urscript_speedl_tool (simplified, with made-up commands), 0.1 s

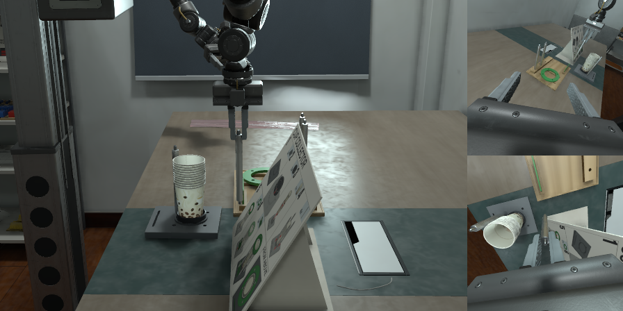R 7 391 1278, 1 100 0, 100 -1 -4, 15. L -3 341 1882, 43 31 -85, -89 -2 -46, 88. Base. Camera 625, 0 33 94, 100 1 0

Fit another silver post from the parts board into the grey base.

right: speedl(in_tool([-0.126, -0.164, 0.007, 0.04, 0.00, -0.67]), a=5)
right: rq_move(255)
left: speedl(in_tool([0.000, 0.000, 0.000, 0.00, 0.00, 0.00]), a=5)
left: rq_move(51)
set_base([0.000, 0.000, 0.00])
